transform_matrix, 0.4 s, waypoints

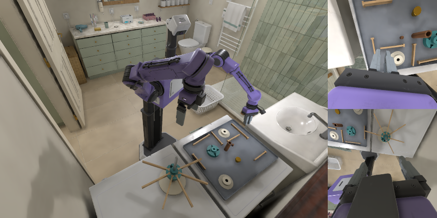R 431 -413 581, 0 0 -100, 0 -100 0, 94. L 641 168 168, 21 -18 -96, -63 -78 1, 15. Base. Camera 607 -814 1022, -42 58 -70, 79 62 4
right matrix: 1.000 0.000 0.000 0.431 0.000 -1.000 0.002 -0.413 0.000 -0.002 -1.000 0.581; gripper: 0.094
left matrix: 0.747 -0.631 0.210 0.641 -0.604 -0.776 -0.181 0.168 0.277 0.009 -0.961 0.168; gripper: 0.015
base: 0.000 0.000 0.000

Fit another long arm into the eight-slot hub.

left matrix: 0.887 -0.361 0.289 0.651 -0.343 -0.933 -0.113 0.202 0.310 0.001 -0.951 0.056
base: 0.000 0.000 0.001
